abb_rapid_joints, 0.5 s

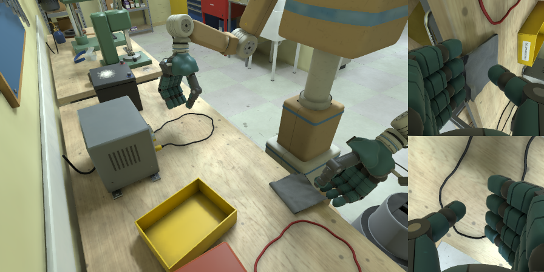R joints 19 10 101 22 -106 72, 516 -204 1041, 17 20 -96, 51 -86 -9, 30, tips 0 -29 180, 43 26 183, 14 26 183, -14 26 183, -43 26 183. L joints -41 20 115 52 -27 139, 310 320 944, 76 -20 -61, 60 -15 79, 36, tips 0 32 181, 43 -30 184, 14 -30 184, -14 -30 184, -43 -30 184. Torso joints 747. Camera 823 552 1514, -36 -69 -63, -87 50 -6
T_ROB_R: MoveAbsJ [18.5,9.8,101.1,22.1,-106.5,72.0], vmax, fine, tool0;
T_ROB_R: g_MoveTo 29.9;
T_ROB_R: Set_thumb [0.0,-29.3,180.4];
T_ROB_R: Set_index [42.7,26.4,183.1];
T_ROB_R: Set_middle [14.2,26.4,183.1];
T_ROB_R: Set_ring [-14.2,26.4,183.1];
T_ROB_R: Set_little [-42.7,26.4,183.1];
T_ROB_L: MoveAbsJ [-40.6,19.6,114.6,52.2,-27.4,139.2], vmax, fine, tool0;
T_ROB_L: g_MoveTo 36.1;
T_ROB_L: Set_thumb [0.0,32.4,180.6];
T_ROB_L: Set_index [42.7,-29.6,183.5];
T_ROB_L: Set_middle [14.2,-29.6,183.5];
T_ROB_L: Set_ring [-14.2,-29.6,183.5];
T_ROB_L: Set_little [-42.7,-29.6,183.5];
Set_torso [746.8];

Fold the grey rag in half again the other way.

T_ROB_R: MoveAbsJ [18.6,9.8,101.0,22.1,-106.4,72.0], vmax, fine, tool0;
T_ROB_R: g_MoveTo 30.2;
T_ROB_R: Set_thumb [0.0,-30.0,180.5];
T_ROB_R: Set_index [42.7,26.5,183.1];
T_ROB_R: Set_middle [14.2,26.5,183.1];
T_ROB_R: Set_ring [-14.2,26.5,183.1];
T_ROB_R: Set_little [-42.7,26.5,183.1];
T_ROB_L: MoveAbsJ [-42.0,20.0,114.0,55.5,-26.0,135.8], vmax, fine, tool0;
T_ROB_L: Set_thumb [0.0,32.7,180.5];
T_ROB_L: Set_index [42.7,-29.7,183.5];
T_ROB_L: Set_middle [14.2,-29.7,183.5];
T_ROB_L: Set_ring [-14.2,-29.7,183.5];
T_ROB_L: Set_little [-42.7,-29.7,183.5];
